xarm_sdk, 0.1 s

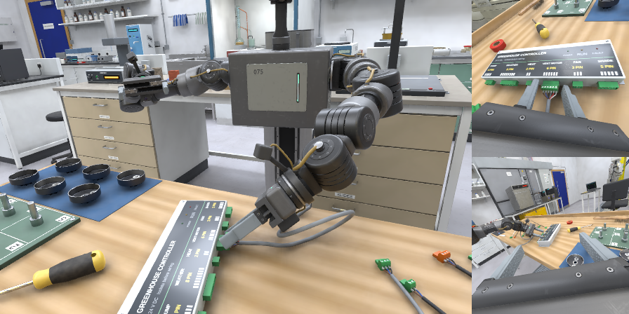R 493 -293 216, 81 58 -7, 58 -82 -3, 110. L 820 79 32, 41 -72 -55, -90 -21 -39, 46. Camera 1236 258 356, -87 -34 -37, -34 94 -6
right.set_servo_cartesian([493.3, -293.3, 215.8, -160.3, -85.7, 15.5])
right.set_gripper_position(850)
left.set_servo_cartesian([819.5, 78.5, 31.5, -144.6, -47.4, -104.4])
left.set_gripper_position(352)

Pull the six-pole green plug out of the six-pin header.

right.set_servo_cartesian([493.5, -293.2, 215.7, -160.3, -85.7, 15.5])
left.set_servo_cartesian([819.7, 78.2, 31.2, -144.7, -47.4, -104.3])
left.set_gripper_position(128)
